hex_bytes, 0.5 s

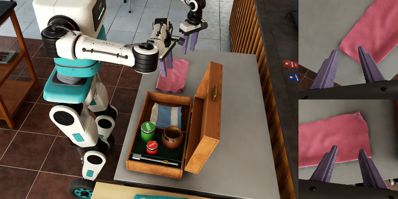R 89 882 1117, 14 98 11, -52 16 -84, 47. L 206 880 1288, -6 100 4, -82 -3 -57, 44. Base. Camera 973, 0 69 72, 100 0 0

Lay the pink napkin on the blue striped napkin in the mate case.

67D7507C87D69D35729688A58DB7D08358C7384957800800800
